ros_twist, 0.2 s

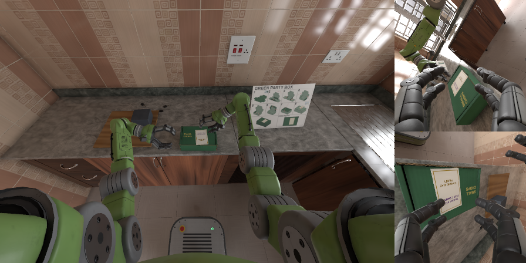R 625 -50 1020, 0 65 -76, 0 76 65, 55, tips 18 -36 147, 18 36 146, -18 36 146, -18 -36 147. L 506 138 1063, -8 -95 -31, -50 31 -81, 60, tips 18 38 147, 18 -38 147, -18 -38 147, -18 38 147. Base. Head 0 52. Camera 112 1 1635, 61 0 -79, 0 -100 0

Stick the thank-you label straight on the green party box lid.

right_twist: {linear: {x: 0.016, y: 0.061, z: -0.086}, angular: {x: 0.05, y: 0.02, z: -0.01}}
right_gripper: {position: 0.056}
right_thumb: {thumb_x: 0.000, thumb_y: 0.000, thumb_z: 0.000}
right_index: {index_x: 0.000, index_y: 0.000, index_z: 0.000}
right_middle: {middle_x: 0.000, middle_y: 0.000, middle_z: 0.000}
right_ring: {ring_x: 0.000, ring_y: 0.000, ring_z: 0.000}
left_twist: {linear: {x: -0.002, y: 0.000, z: 0.001}, angular: {x: 0.00, y: 0.00, z: 0.00}}
left_gripper: {position: 0.060}
left_thumb: {thumb_x: 0.000, thumb_y: 0.000, thumb_z: 0.000}
left_index: {index_x: 0.000, index_y: 0.000, index_z: 0.000}
left_middle: {middle_x: 0.000, middle_y: 0.000, middle_z: 0.000}
left_ring: {ring_x: 0.000, ring_y: 0.000, ring_z: 0.000}
cmd_vel: {linear: {x: 0.000, y: 0.000}, angular: {z: 0.00}}
head: {pan: 0.00, tilt: 0.00}
